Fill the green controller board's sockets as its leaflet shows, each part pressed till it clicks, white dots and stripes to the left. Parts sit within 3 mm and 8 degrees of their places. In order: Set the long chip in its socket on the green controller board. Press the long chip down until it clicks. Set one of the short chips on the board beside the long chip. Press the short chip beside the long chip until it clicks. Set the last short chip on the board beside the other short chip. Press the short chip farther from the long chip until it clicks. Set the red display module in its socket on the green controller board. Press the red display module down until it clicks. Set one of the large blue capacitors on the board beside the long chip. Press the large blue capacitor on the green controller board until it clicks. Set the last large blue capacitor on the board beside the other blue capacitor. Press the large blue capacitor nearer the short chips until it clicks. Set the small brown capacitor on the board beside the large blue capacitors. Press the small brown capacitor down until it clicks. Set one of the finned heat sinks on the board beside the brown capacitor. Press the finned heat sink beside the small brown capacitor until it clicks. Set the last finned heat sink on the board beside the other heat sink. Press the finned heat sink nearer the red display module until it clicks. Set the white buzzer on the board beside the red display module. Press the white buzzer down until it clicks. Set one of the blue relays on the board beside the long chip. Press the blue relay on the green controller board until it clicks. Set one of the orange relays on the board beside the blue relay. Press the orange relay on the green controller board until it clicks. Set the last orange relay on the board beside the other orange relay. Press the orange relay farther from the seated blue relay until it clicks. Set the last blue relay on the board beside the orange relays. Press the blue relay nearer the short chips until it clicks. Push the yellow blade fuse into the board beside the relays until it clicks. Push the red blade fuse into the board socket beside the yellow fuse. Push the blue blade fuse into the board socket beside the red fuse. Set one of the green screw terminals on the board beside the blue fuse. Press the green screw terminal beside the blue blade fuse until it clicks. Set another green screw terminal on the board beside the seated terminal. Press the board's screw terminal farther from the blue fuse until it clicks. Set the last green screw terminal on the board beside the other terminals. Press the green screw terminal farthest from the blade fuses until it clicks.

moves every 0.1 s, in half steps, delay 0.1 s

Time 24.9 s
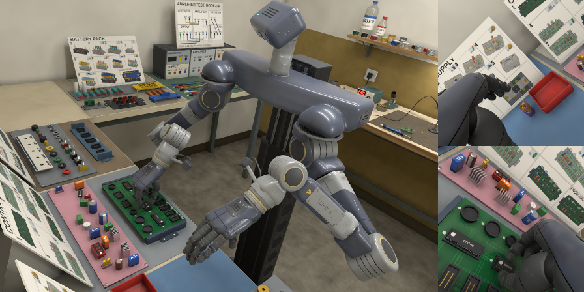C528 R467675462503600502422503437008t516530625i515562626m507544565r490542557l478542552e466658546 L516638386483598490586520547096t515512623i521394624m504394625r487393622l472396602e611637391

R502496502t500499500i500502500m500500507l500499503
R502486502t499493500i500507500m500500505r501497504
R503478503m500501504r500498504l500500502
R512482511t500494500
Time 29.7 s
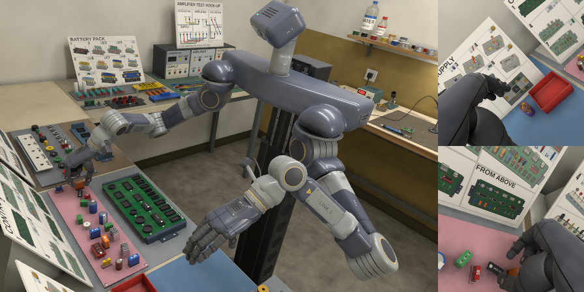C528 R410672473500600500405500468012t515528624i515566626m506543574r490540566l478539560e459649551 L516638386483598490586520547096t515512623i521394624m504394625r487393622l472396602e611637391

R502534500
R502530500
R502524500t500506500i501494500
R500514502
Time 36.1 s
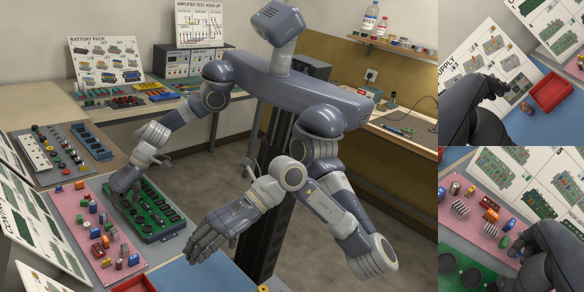C528 R454668447505600505423507436017t515524625i515569625m506543574r490540566l479539559e456651529 L516638386483598490586520547096t515512623i521394624m504394625r487393622l472396602e611637391

R468500389492500507500e488468422
R471504396494498507500e493470427
R475510415495498505500e498476440
R480512439495500503500
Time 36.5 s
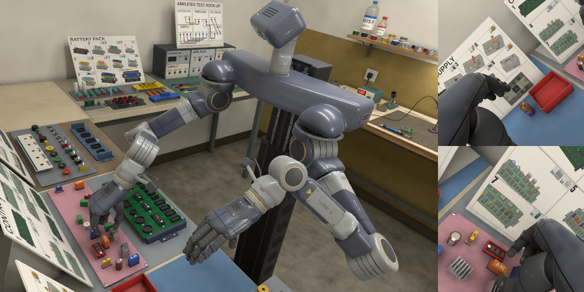C528 R448668422501600502424502435017t515524625i515569625m506543574r490540566l479539559e453643511 L516638386483598490586520547096t515512623i521394624m504394625r487393622l472396602e611637391

R488508469
R495502493
R499500504498500502500
hold
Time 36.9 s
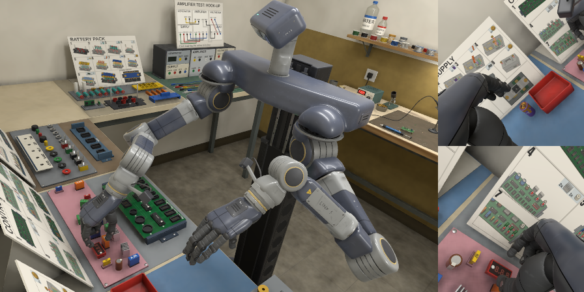C528 R445670413500600501424501435017t515524625i515569625m506543574r490540566l479539559e453641505 L516638385483598490586520547096t515512623i521394624m504394625r487393622l472396602e611637391

hold
R500498502e483474503
Re468452506
Re466442507
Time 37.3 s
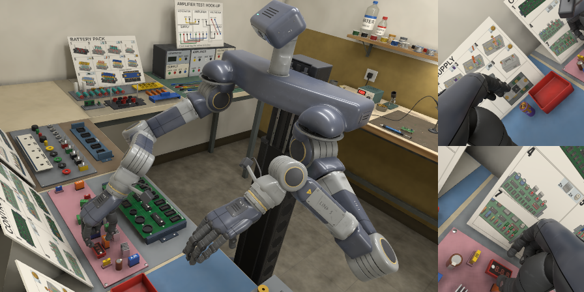C528 R445670413500600500424500435017t515524625i515569625m506543574r490540566l479539559e452639506 L516638386483598490586520547096t515512623i521394624m504394625r487393622l472396602e611637391

Re468440506
Re471434504
Re476434499
R500498502e486454499
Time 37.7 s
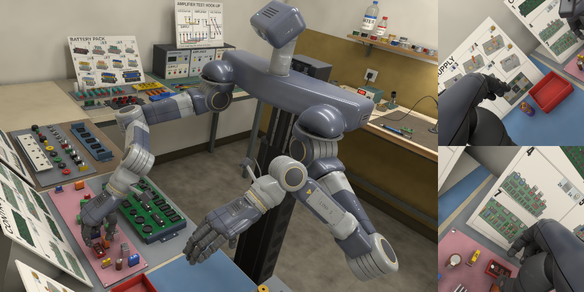C528 R445670413500600500424500435017t515524625i515569625m506543574r490540566l479539559e445626507 L516638386483598490586520547096t515512623i521394624m504394625r487393622l472396602e611637391

Re497484497
hold
hold
R502508502
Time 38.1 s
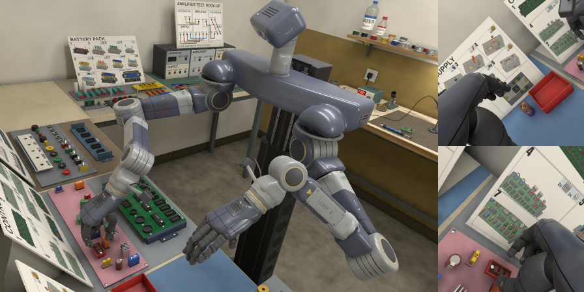C528 R445670413500600500424500435017t515524625i515569625m506543574r490540566l479539559e443620507 L516638386483598490586520547096t515512623i521394624m504394625r487393622l472396602e611637391

R502520502500498500500
R502528502
R501530504500498500500
R501528504
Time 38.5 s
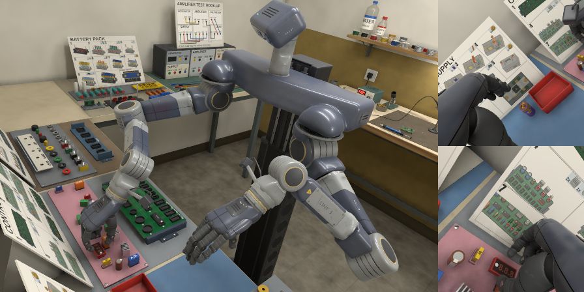C528 R445675413500600500424500435017t515524625i515569625m506543574r490540566l479539559e443622507 L516638386483598490586520547096t515512623i521394624m504394625r487393622l472396602e611637391

R500522502t500505500i500496500e502506500
R502516502t500506500e500502498
R502510502t500506500i500495500
Rt500505500i500495500
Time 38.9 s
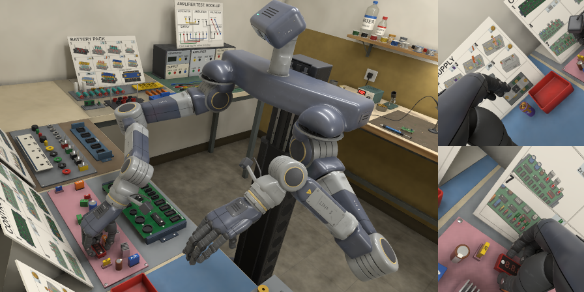C528 R445679413500600500425500434012t515529625i515566625m506543574r490540566l479539559e444624507 L516638386483598490586520547096t515512623i521394624m504394625r487393622l472396602e611637391

R500500502t500502499i500498499
Rt501506498i501494498m500500499r500500499l500500499
R500496502t501511497i501491497m500500497r500500497l500500497
R502472502t501512496i501489497
R501448506m500500497r500500497
